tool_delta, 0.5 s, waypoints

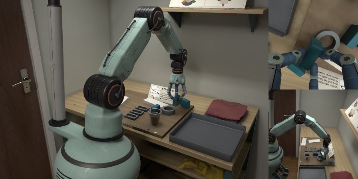R 235 568 1289, 0 100 1, -77 0 64, 29, tips 0 -26 146, 18 12 145, -17 11 145. Base. Camera 1489, -1 37 93, 100 2 0

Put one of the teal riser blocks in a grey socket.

R542597494501500588485t500506498i498496499m502496499 B500500500
